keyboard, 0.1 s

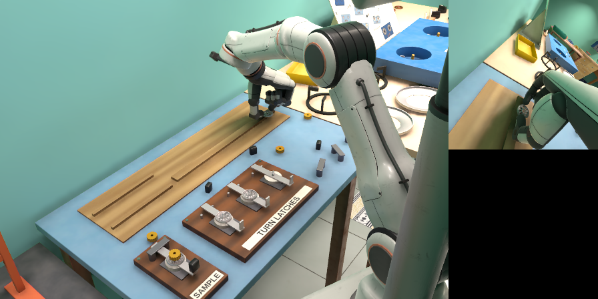R 100 720 1209, 0 100 0, 72 0 69, 15, tips 24 40 155, 25 90 157, 9 62 91, -14 58 81, -31 58 74. Base. Camera 736, -2 57 82, 100 4 0

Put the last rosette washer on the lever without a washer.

> a1 r12 s10 e1 x15 middle 0 1 -1 ring 0 2 -2
